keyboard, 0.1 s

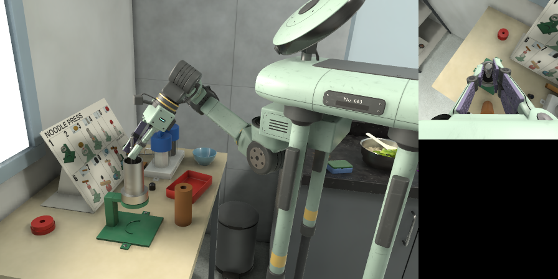R -192 382 841, -55 81 -21, -35 0 94, 18. Base. Camera 644, 2 37 93, 100 -4 0

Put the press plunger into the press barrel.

> z12
